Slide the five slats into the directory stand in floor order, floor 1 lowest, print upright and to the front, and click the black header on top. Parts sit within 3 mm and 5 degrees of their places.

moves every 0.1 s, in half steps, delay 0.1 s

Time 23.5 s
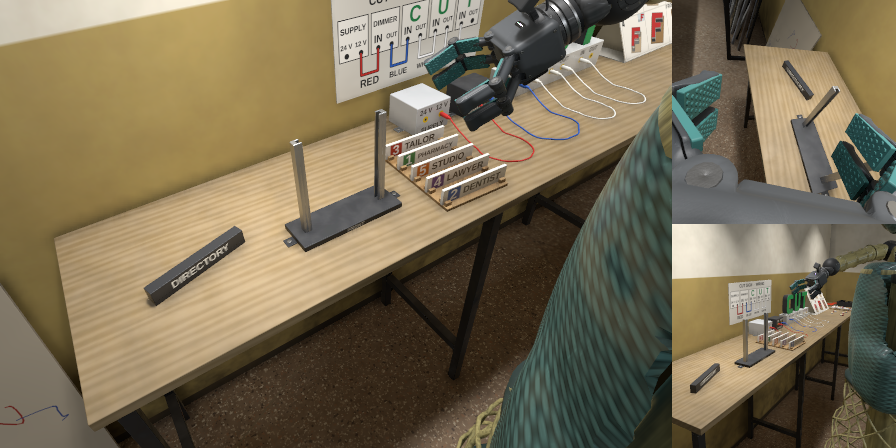C542 R537569389415551486482497598112e703515407

hold
B500500503
B498500509
B497500518
B496500528
R498500500 B494500537
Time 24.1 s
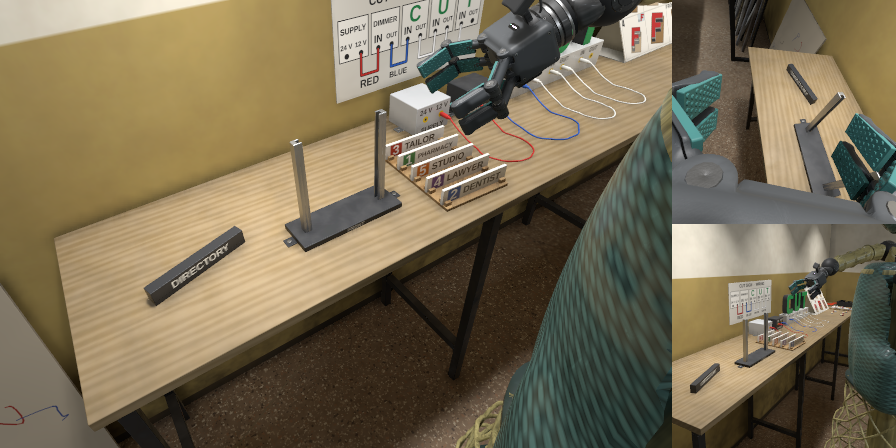C542 R534569385415551483478497598112e700515409

B492500545
R498500498 B491500553
R496500498 B491499559
B490499565
B488499570
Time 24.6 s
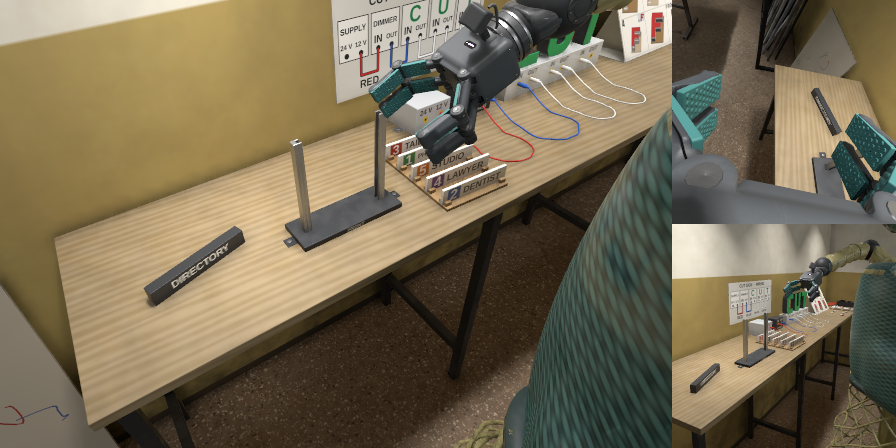C542 R517569366421551466460497591112e677515421

B488499574
B488499577
R500500500 B487499579
B487499579
B487499579
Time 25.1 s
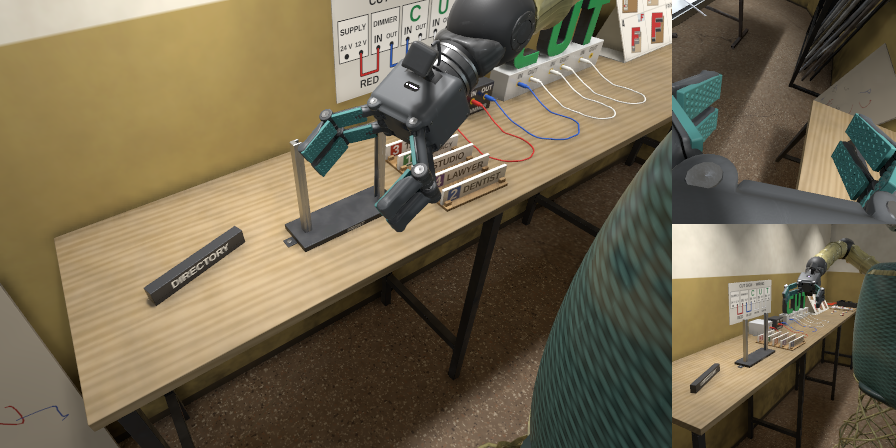C542 R501569333434551445435497576112e639515432

B487499577
B488499575
B488499571
B489499567
B490499561
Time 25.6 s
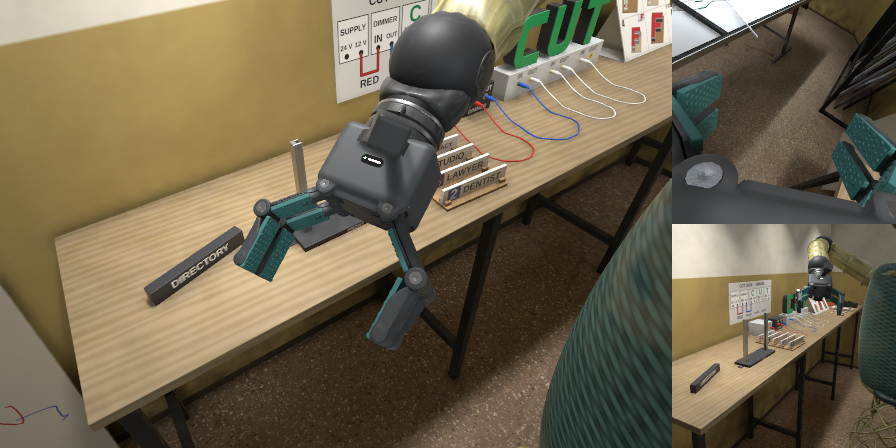C542 R495569297452551428416497554112e598515431

B491499555
B492499547
B494500540
B495500530
R500500504 B496500522
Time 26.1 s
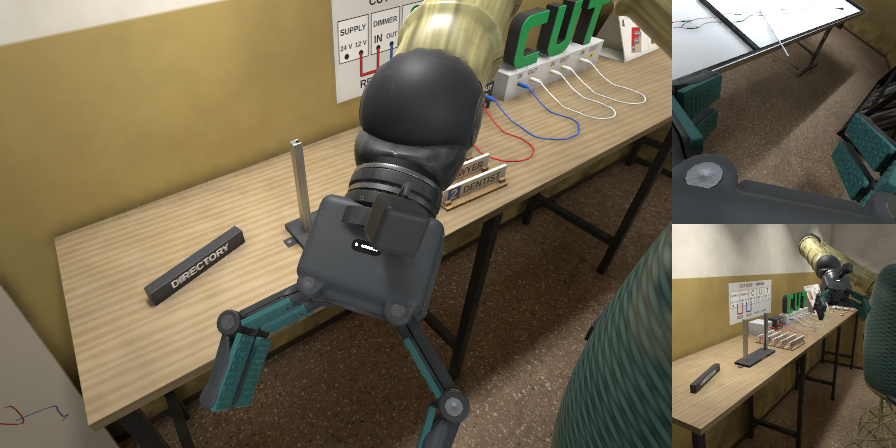C542 R497569273467551421407497537112e571515424

B498500514
hold
hold
hold
hold
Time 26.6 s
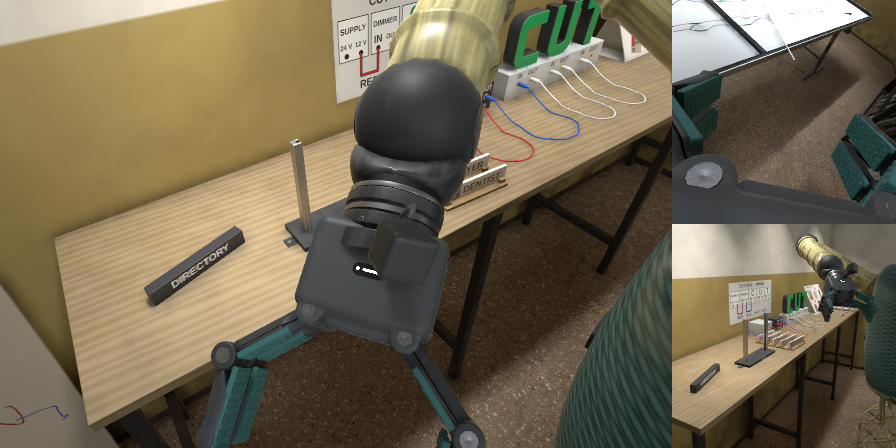C542 R498569269469551419406497534112e566515422

R483514515505500510460
R461530535512500521460
R448542552520500528460
R441548566525498534460e525454484
R440550574529496538460e530442478
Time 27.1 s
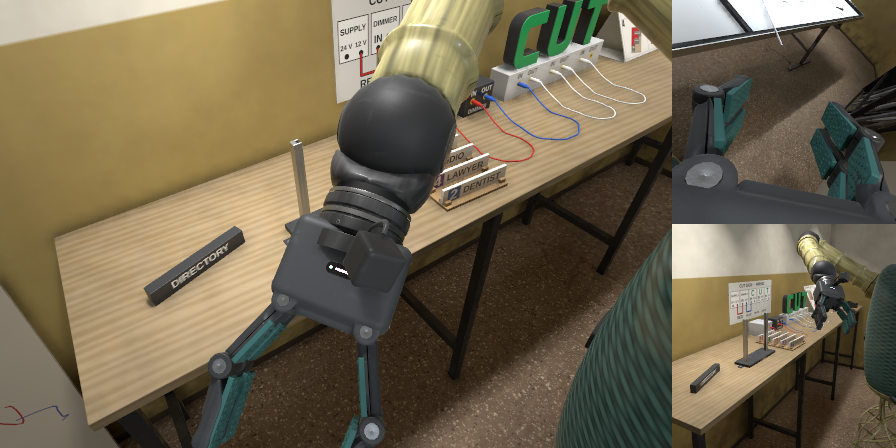C542 R489576278461553425408477532064e568512421

R446548578529496538472e528440474
R450544582531494536500e520478498
R453542587535490537500e516512521
R459544593537488537500e520510522
R469540596539488535500e527494512
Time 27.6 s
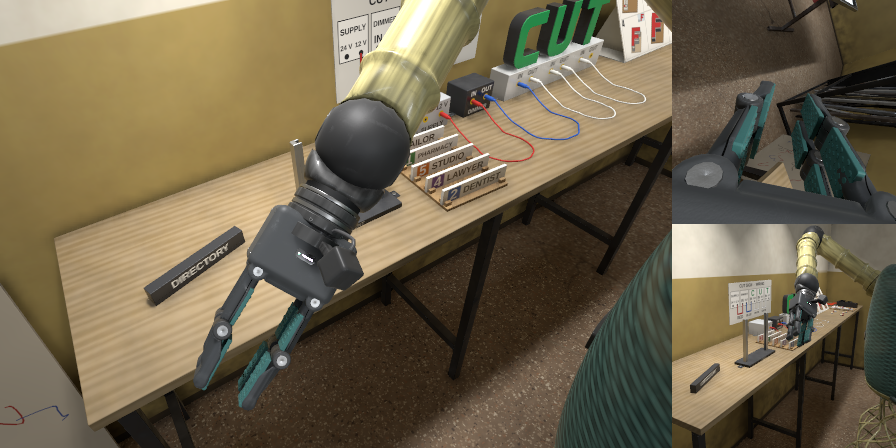C542 R475589301446557438422439512030e574506421

R481538595544484533500e531484508
R489536595546482532500e534480505
R498534602548478530500e540466497
R510532603550476526500e543454485
R524528600550474522500e548440474
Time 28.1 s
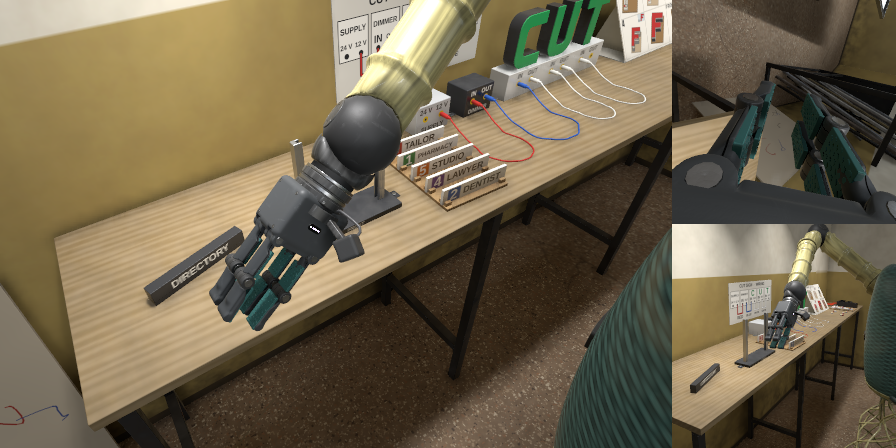C542 R471599328438562452446422469030e583502423

R539524595551474518500e549432464
R549520590551474514500e550424454
R557518589549472510500e548422444
R566516581546474506500e545422433
R570512578542476501500
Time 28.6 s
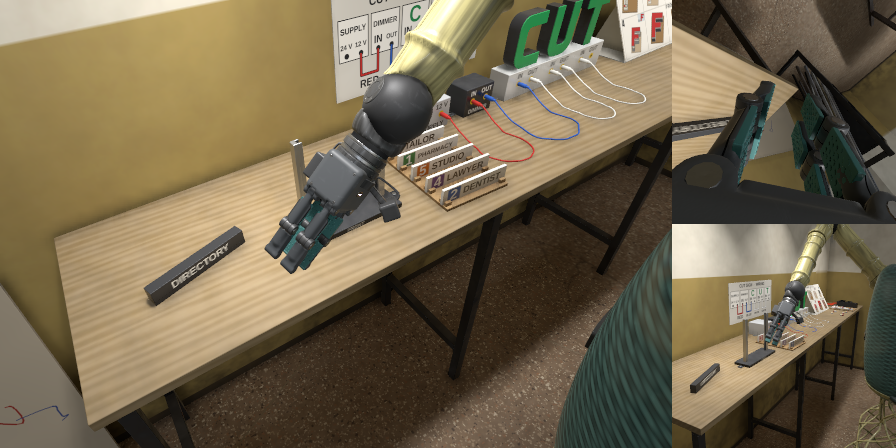C542 R482605352438570465470437428030e597486415

R576512576540476497500
R579512574537476493500
R579512572533476490500e526438418
R579510572531478488500e520444421
R577512572527480488500e513454429
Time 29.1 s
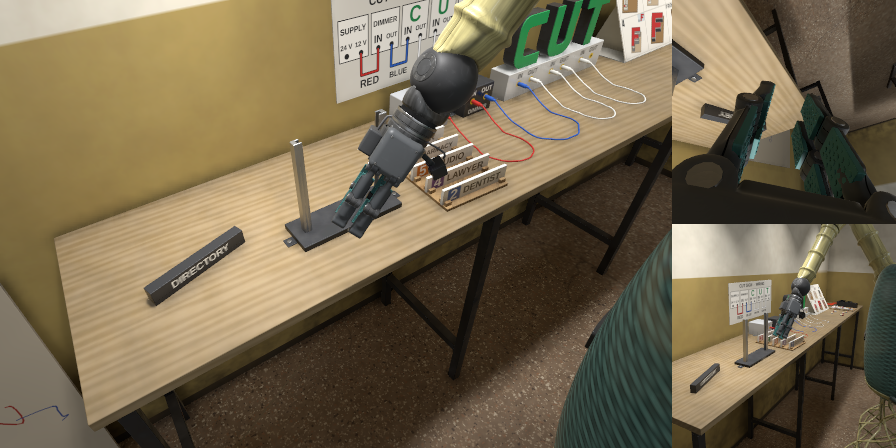C542 R505609375447582479491470405030e609469399

R574512576525478486500e507464436
R570514580523480486500e500472446
R566516581521482484500
R560518583517482483500
R556518586515482483500
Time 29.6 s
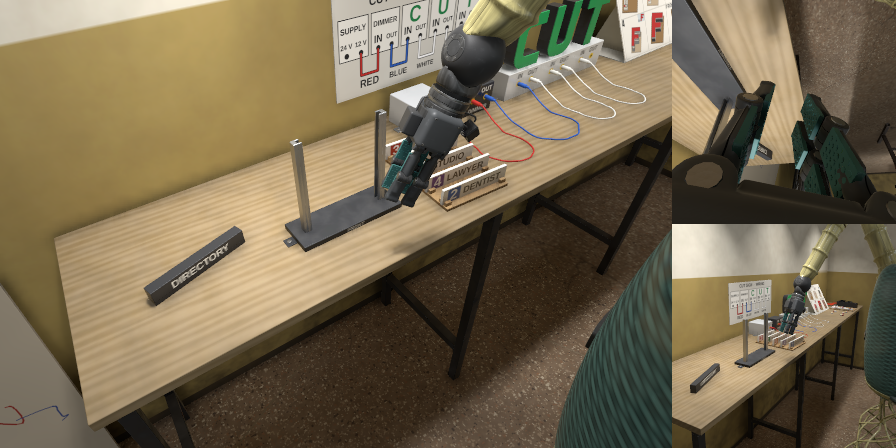C542 R525613397460591488509491401030e613461386

R549520592515482483500
R543522594513482485500
R537524595511484485500
R533524599511486483500
R527524598509486485500e451522516
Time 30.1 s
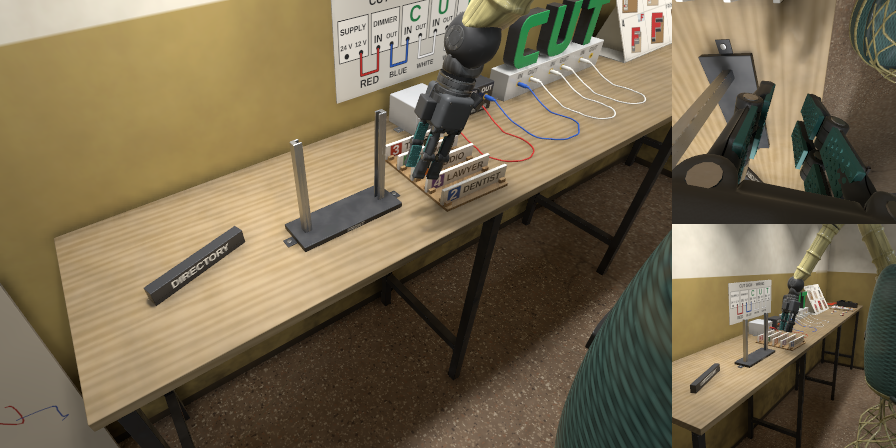C542 R538619423474596493525500403030e609463388

R523526598509486485500e454528527
R520528602509486485500e457532533
R516528602507486486500e457536537
R514528601505486486500
R510528599505488486500
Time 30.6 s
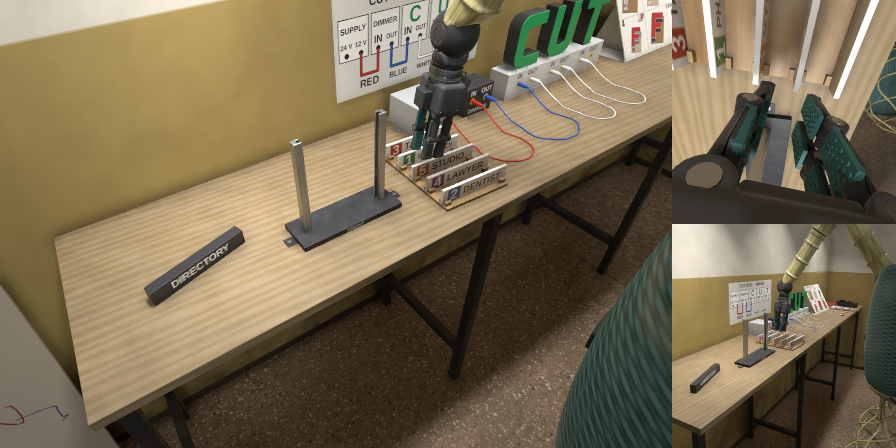C542 R545626451488599497539502408030e599471397

R508528599505488486500
R507528595505488488500
R504524579503490490500
R504518556503492492500
R502508528
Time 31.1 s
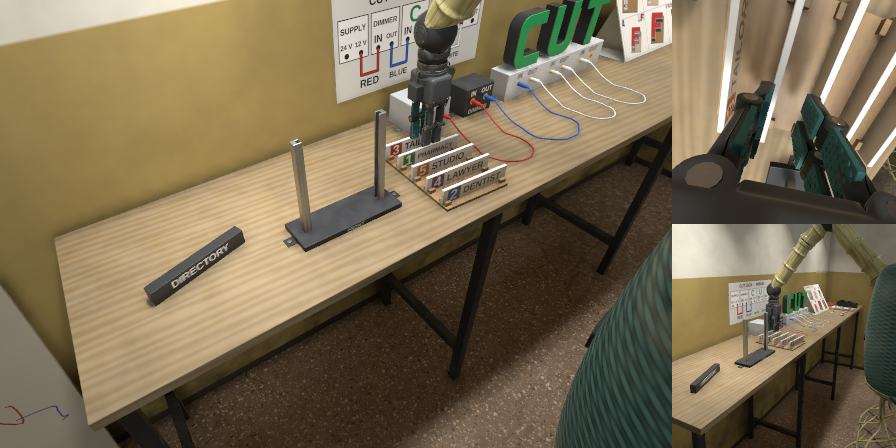C542 R547633476500600498550499413030e591484410

hold
R498498498
hold
hold
hold
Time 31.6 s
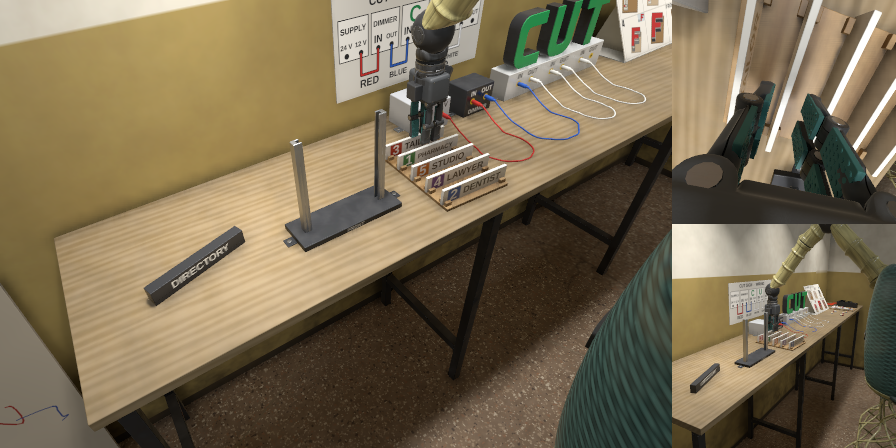C542 R547634478500600500550499414030e590486412

hold
R498500498
hold
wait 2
R502514500
R502532500
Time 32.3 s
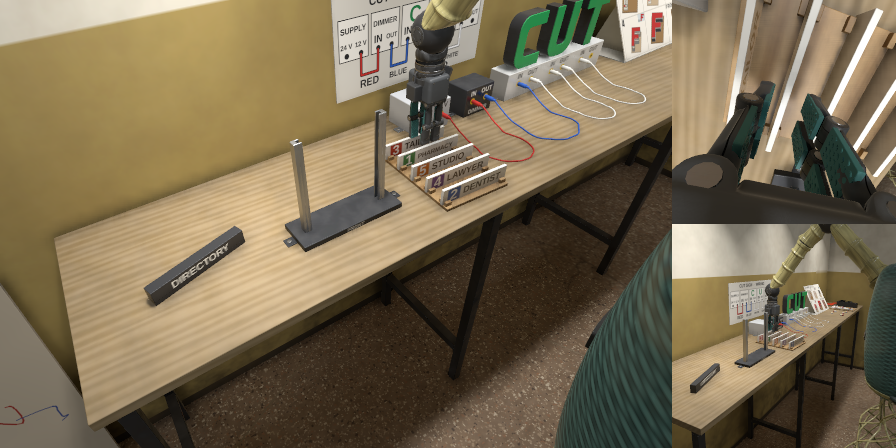C542 R547634478500600500550500414030e589486412

R502542500500502502500
R502540502
R504532500
R500522500e488512505
R500512498
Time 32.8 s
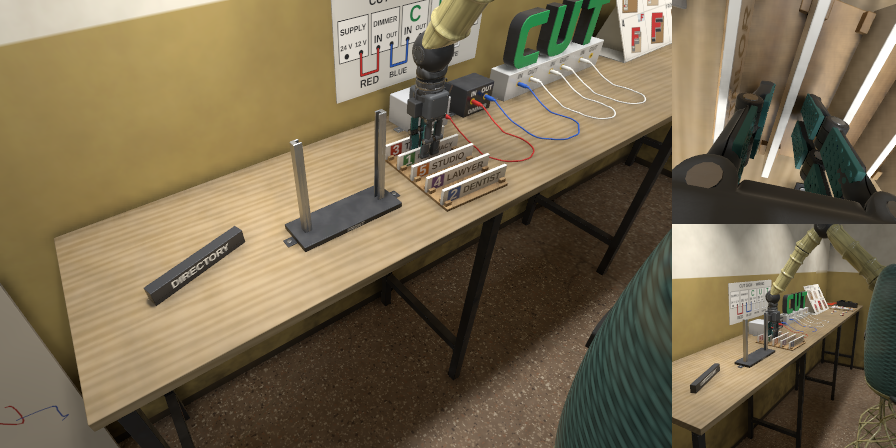C542 R548644478499600499549500413030e588491417

hold
hold
R500498500502500500470
hold
R498500498500500500500
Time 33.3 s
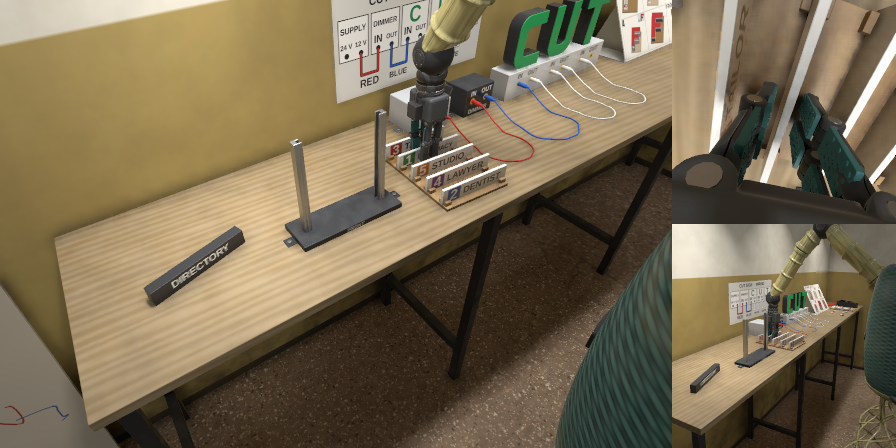C542 R548645478500600500550500413016e587492416

hold
hold
hold
R500472500
R496442500502500502500
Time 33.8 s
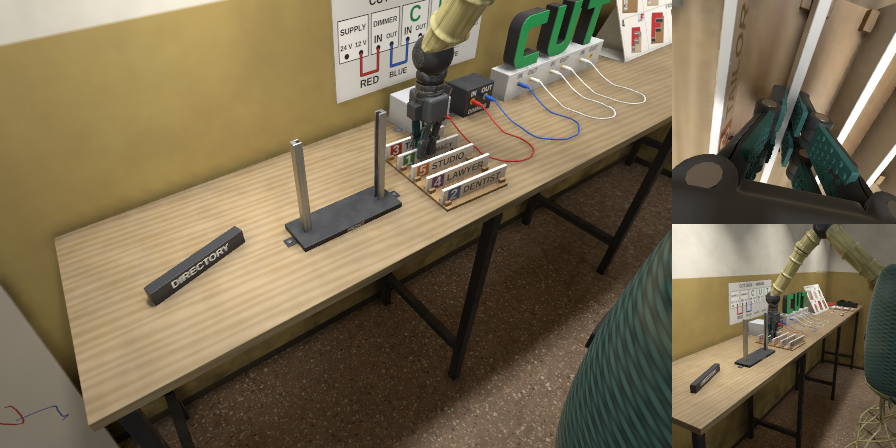C542 R548645478500600500550500413007e586492416

R483422493511500509500
R465414487523500516500
R443420480534498523500
R424432474538498527500
R416440471532498525500
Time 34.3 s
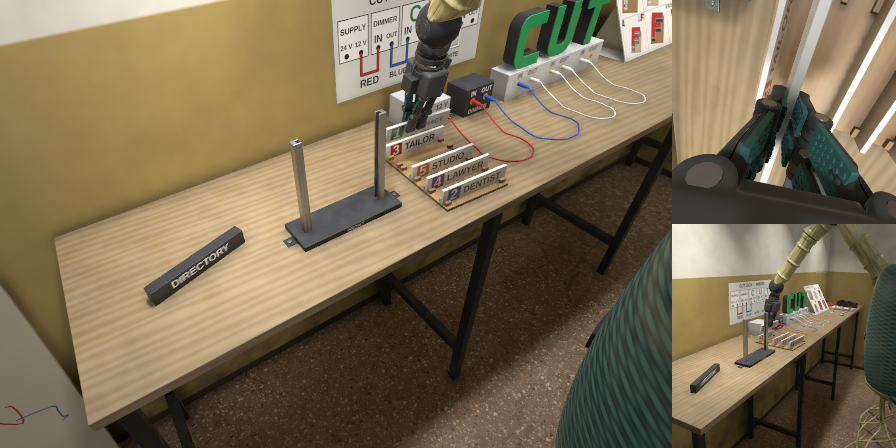C542 R538624475485597520548525416007e591477403

R412442471523498520500
R414444469511496515500
R412446467503496510500
R414448469500496506500
R412446469498496504500e475492460
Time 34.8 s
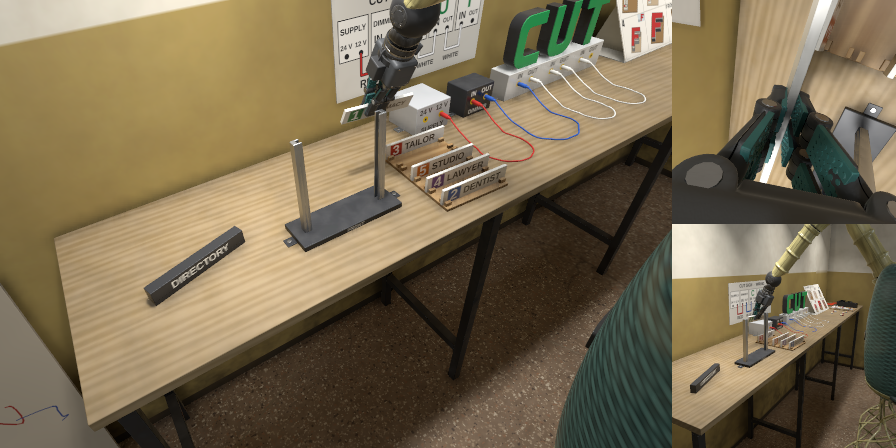C542 R514608467471590533545543422007e585470386

R414448467496496504500
R414450467496496506500
R414450469496498504500
R412450467494496504500
R410450467496496504500
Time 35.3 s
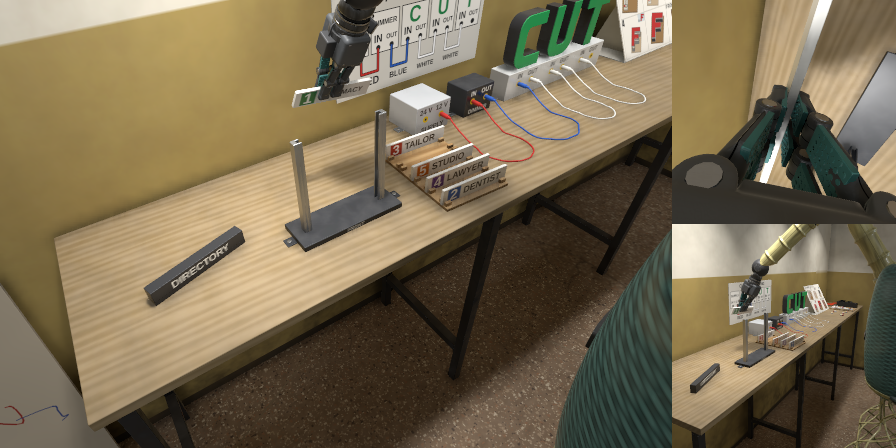C542 R490594458468590529546542422007e578469377

R416452469498498504500
R432460475502498506500e474504472
R449472480504498506500
R475484490
R494494498
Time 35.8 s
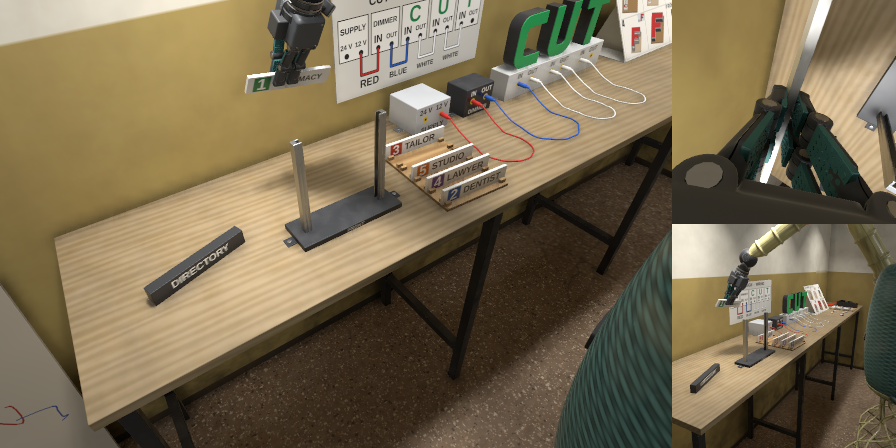C542 R472584452464589528546543423007e572470370

hold
hold
R518500479495500492500
R537504457487500483500
R557504436482500475500
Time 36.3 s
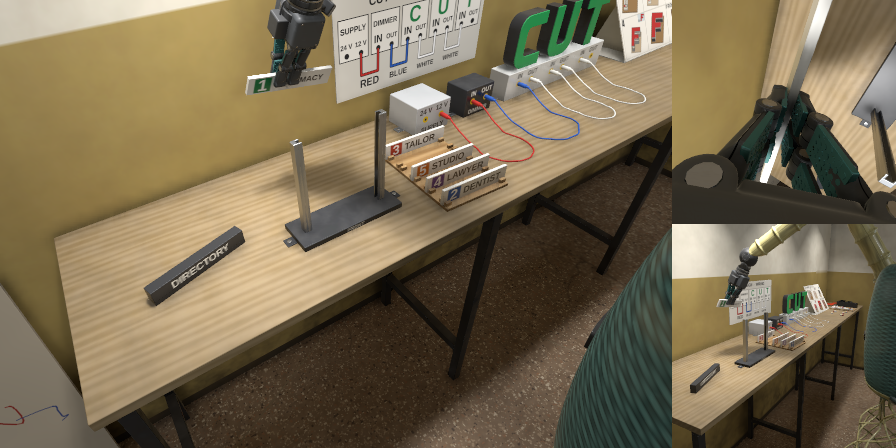C542 R474584448467591525548539421007e572469369

R570508425476500468500
R570510421474500468500e504488470
R568514423476500468500e500492474
R555518438480500472500e497498488
R539518457484500479500
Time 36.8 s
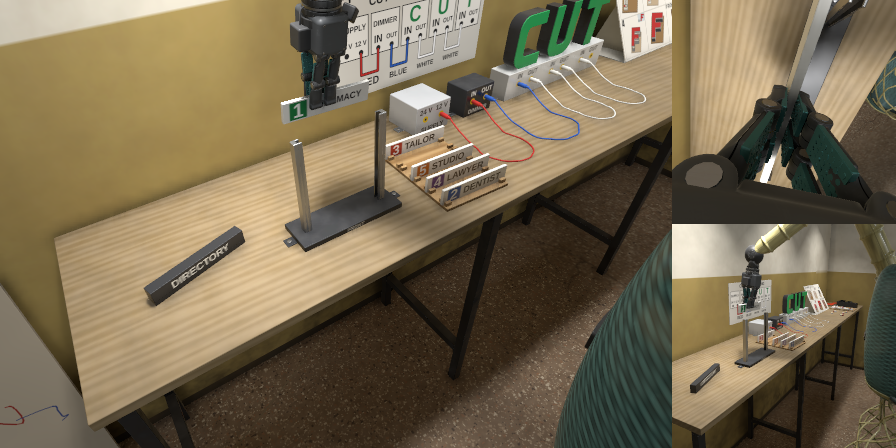C542 R491587428492600506554509417007e574465361

R520512479491500487500
R506504494
hold
hold
R500508500
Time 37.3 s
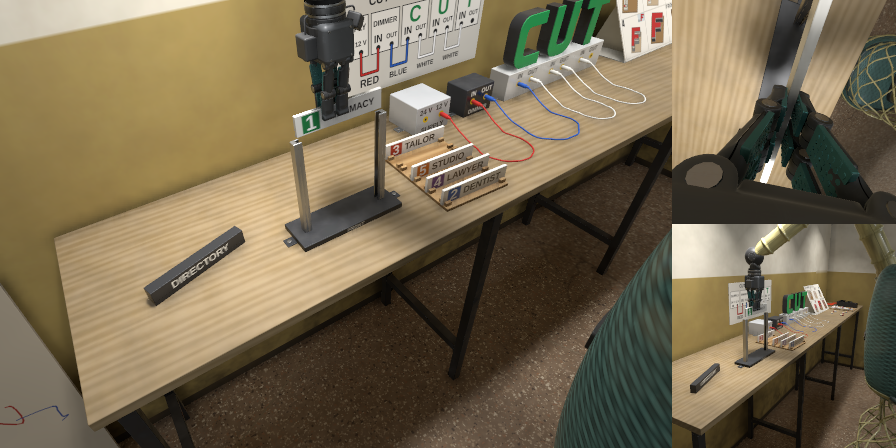C542 R495589424500600500555500416007e573466361

R500518500
R500518500
R500514498
R502512498
R500512498
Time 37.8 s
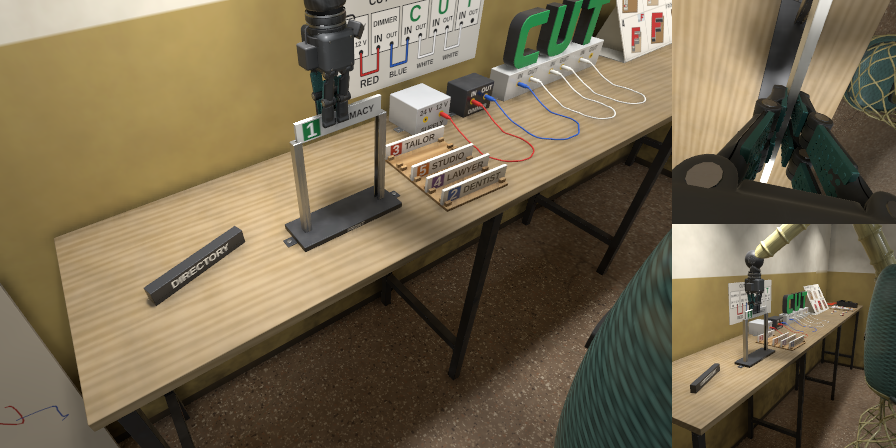C542 R495592424500600501555501416007e572467362

R500508498
hold
hold
hold
R502526500
R500556500
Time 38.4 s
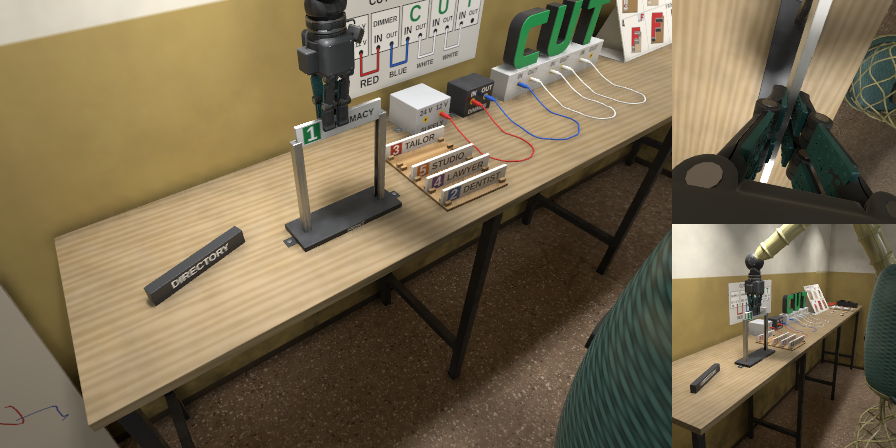C542 R495594424500600501555501416007e572467362

R500580500
R500588498e460534525
R500592498500500500500e458538525
R500594500e458542529
R500594500e459544533
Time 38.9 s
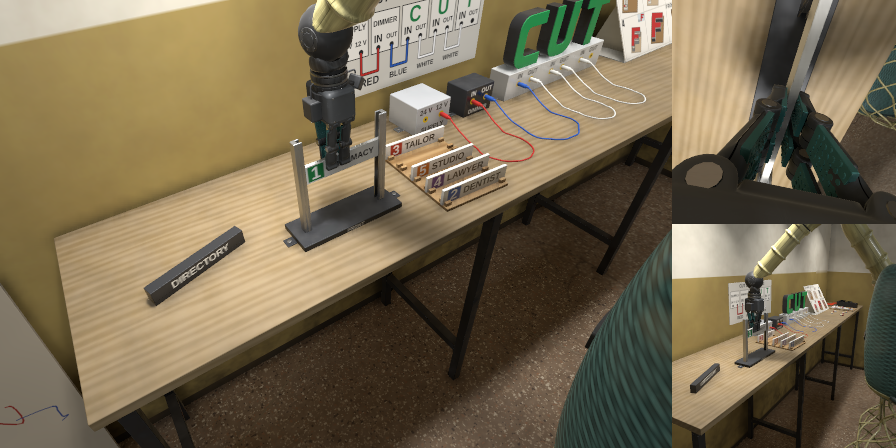C542 R495618425500600500555500416007e563475369

R500590500e462544531
R500588498e464546529
R500578498e468542526
R500556500e477530518
R500532500e485518511
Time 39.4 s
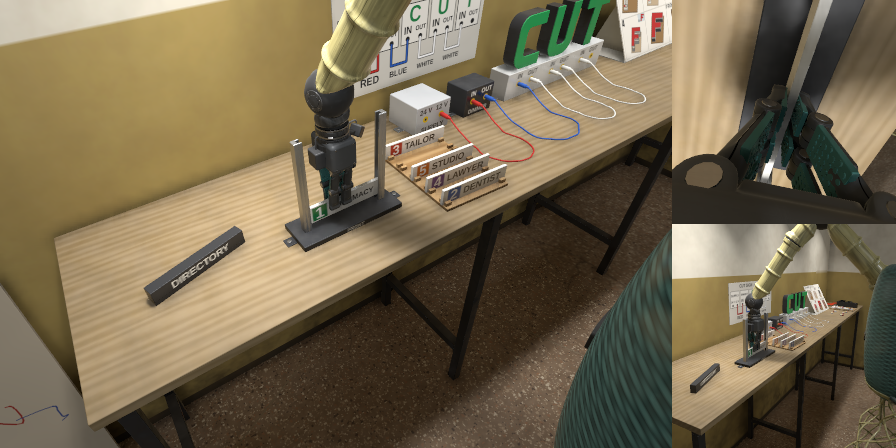C542 R495642425501600500555500416007e552488378

R500512500e494508504
Re498502500
hold
hold
R500504498500500500523
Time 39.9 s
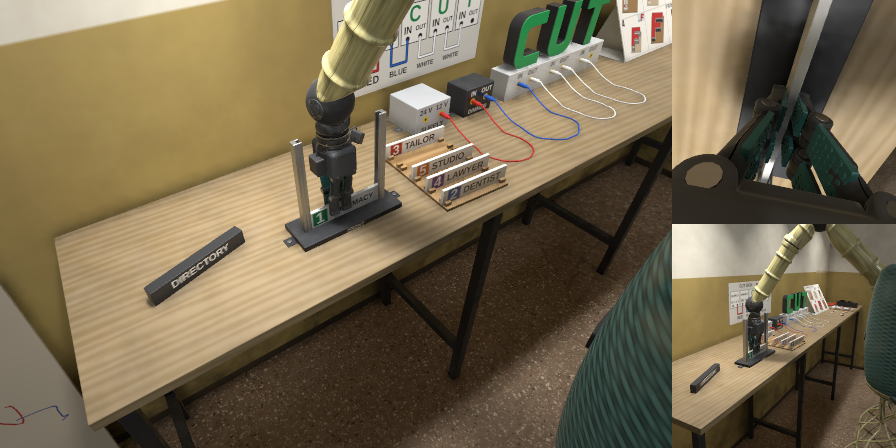C542 R495644425500600500555500416007e550490379

hold
hold
hold
hold
hold
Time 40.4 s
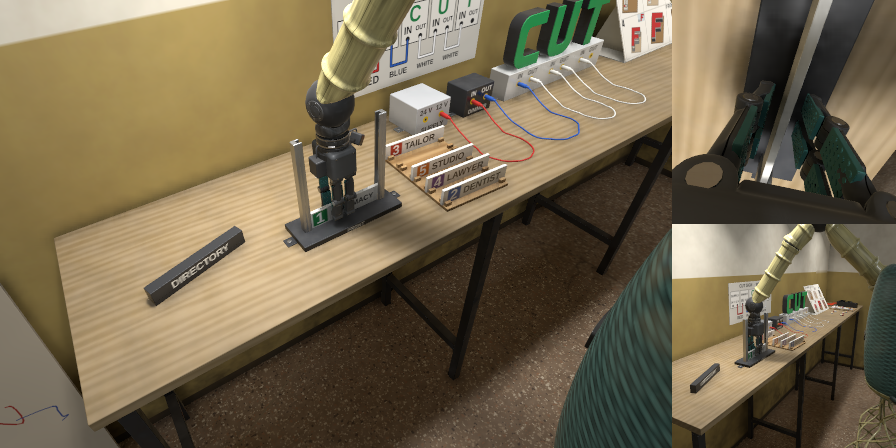C542 R495644425500600500555500416031e550490379

R500484500
R500458502
R500428500
R500404498e539450465
R500394500e543446461
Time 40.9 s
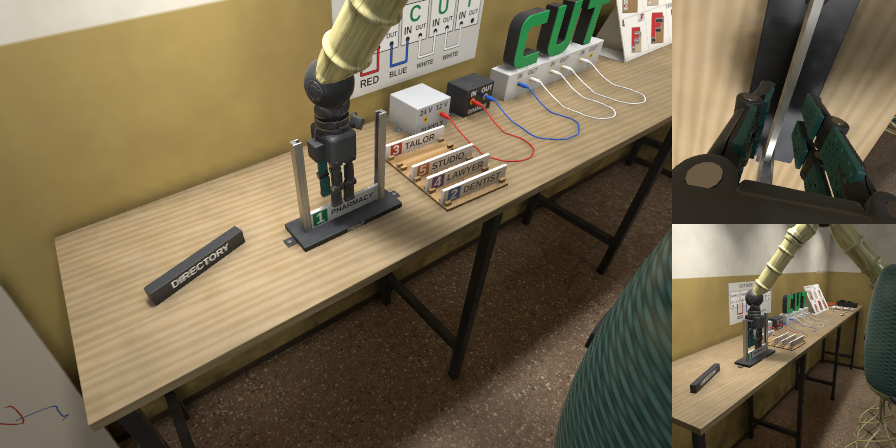C542 R495633425500600500555500416030e554485377

R500394500e543450463
R500394502505500508500
R504392502516502523500
R520394506523502534500
R537400511525502538500
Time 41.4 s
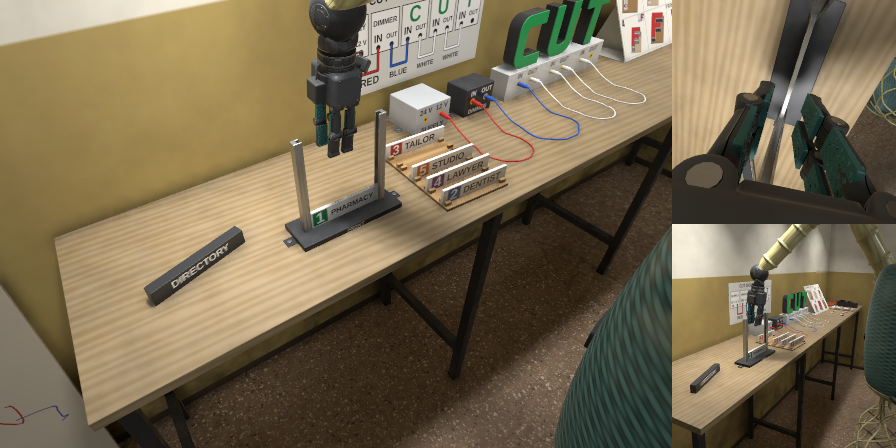C542 R496603425488599509553514416030e570469365

R559422517524502532500
R581448522519502519500
R594474525511502509500e577470484
R602500524506502498500e559482494
R602522526502504494500e542490505
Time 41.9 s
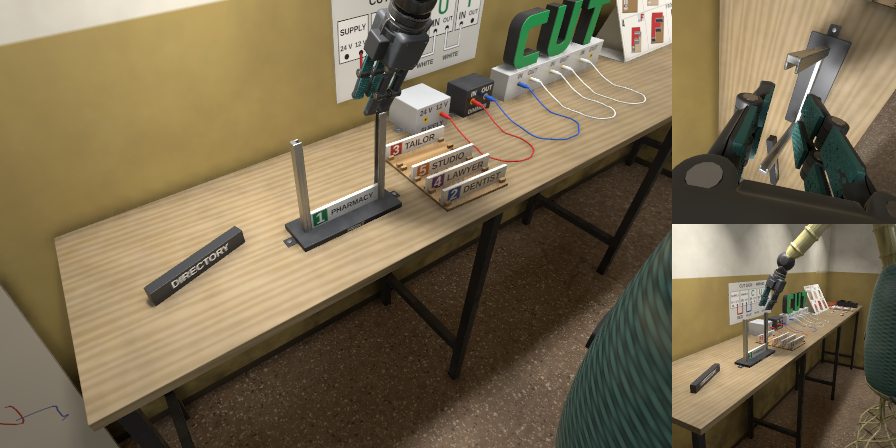C542 R516588431468591526546539420030e598454356

R596536525502504494500
R593546523503502492500
R591554521503502492500
R587560521503504492500
R583566520501504492500
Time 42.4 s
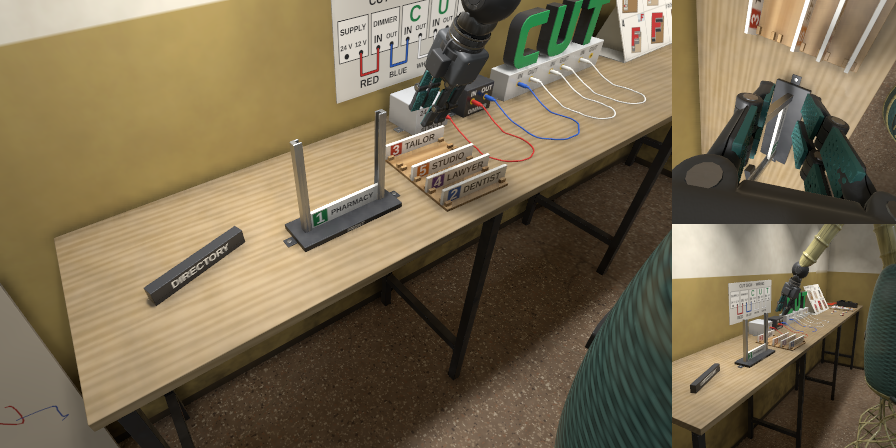C542 R543600437474592529546538420030e607453362

R577572518495502490500
R573578516487502483500
R567584513478502476500
R557590510468502473500
R542584507466502477500e465554592
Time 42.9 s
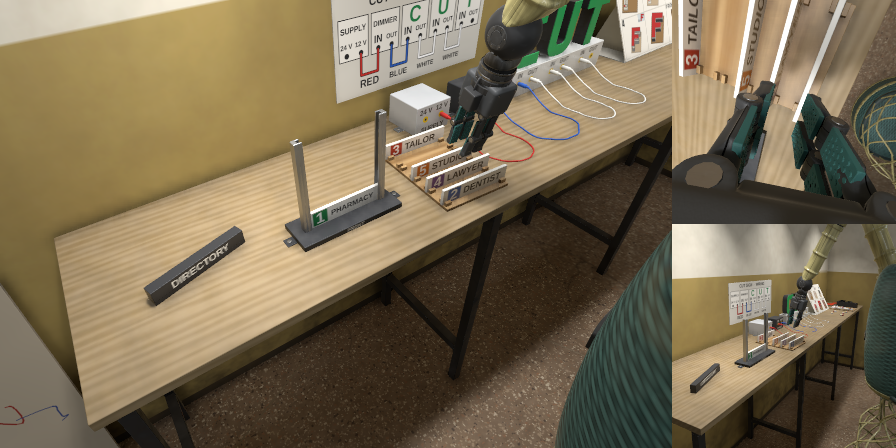C542 R563621441488598517549520416030e605459379

R526570506473502482500e464550571
R512544501485502489500e474534546
R502516496494500496500
hold
hold
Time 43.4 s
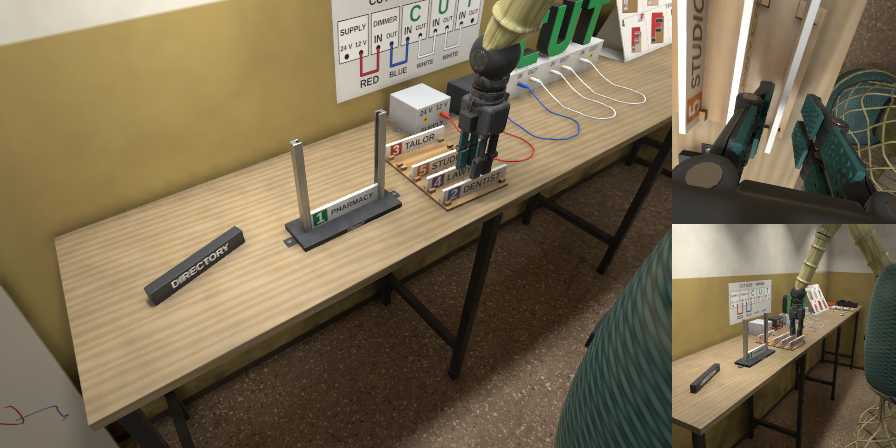C542 R568634442499600499550500413030e599470396

R498500502
hold
hold
hold
hold
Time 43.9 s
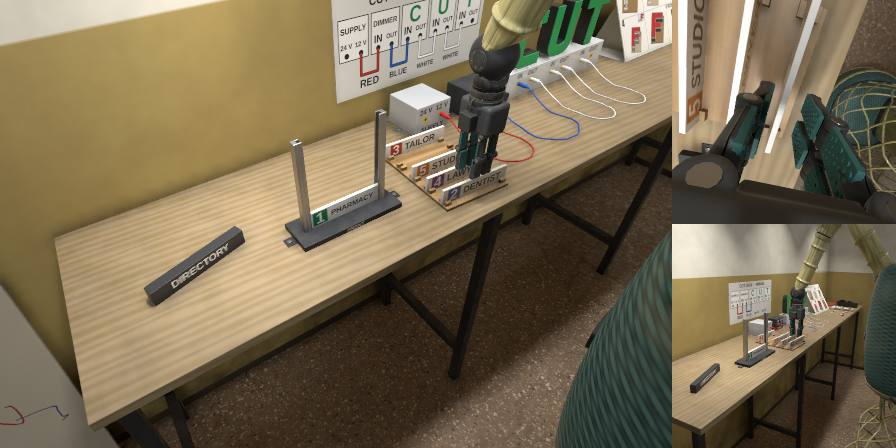C542 R568634442499600500550500413030e599470396

R498516500
R498532500
R498540500
R500540500
R500532500
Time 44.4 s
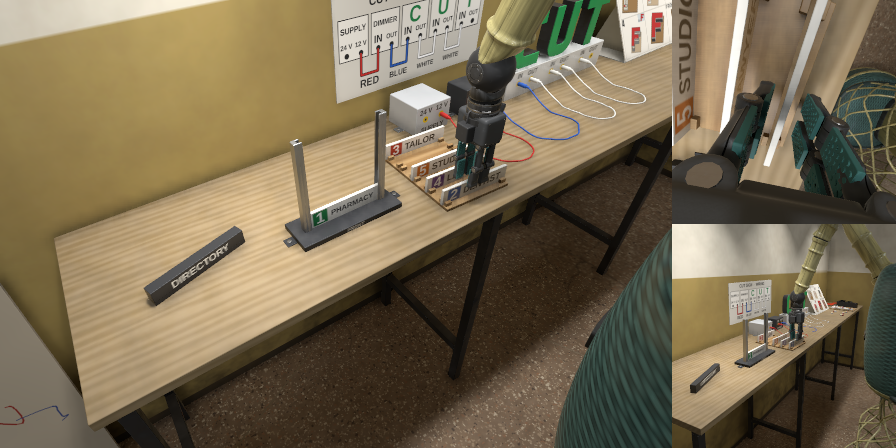C542 R568641442499600499550500413030e596473400

R500524500
R500512498
hold
hold
R500498500500500500470
